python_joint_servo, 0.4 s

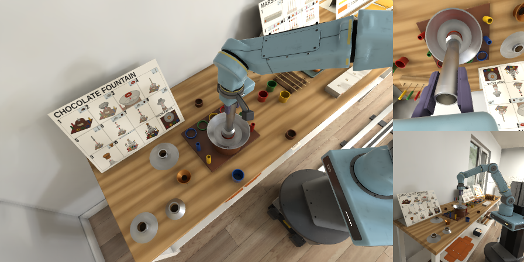R joints 12 31 -12 85 -15 77 9, 575 -181 1037, 0 1 -100, 83 56 0, 29. Torso joints 489. Camera 659 190 1555, 4 -50 -87, -100 4 -7
arm.servo_j([0.205, 0.534, -0.208, 1.483, -0.259, 1.348, 0.159])
arm.gripper.move(0.029)
torso.move(0.489)

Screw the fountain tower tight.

arm.servo_j([0.090, 0.573, -0.429, 1.462, -0.132, 1.374, 0.890])
arm.gripper.move(0.000)
